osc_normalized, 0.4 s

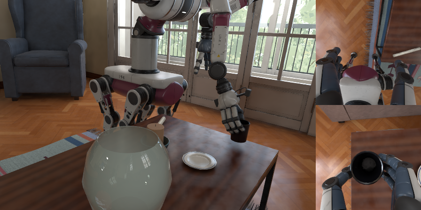R 736 -222 79, 50 2 -86, 3 -100 -1, 56, tips 0 -40 145, 23 31 147, 0 34 147, -23 28 146. L 460 -35 248, 0 0 -100, 0 -100 0, 126, tips 0 76 145, 23 -74 147, 0 -74 147, -23 -74 147. Camera 1004 -1091 424, -59 75 -31, 78 63 5

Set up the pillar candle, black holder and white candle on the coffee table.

[-0.174, -0.294, 0.239, -0.007, -0.001, -0.207, 0.34, 0.000, 0.000, 0.000, 0.000, 0.000, 0.000, 0.000, 0.000, 0.000, 0.000, 0.000, 0.000, 0.000, 0.000, 0.000, 0.000, 0.000, 0.000, -1.00, 0.000, 0.000, 0.000, 0.000, 0.000, 0.000, 0.000, 0.000, 0.000, 0.000, 0.000, 0.000]
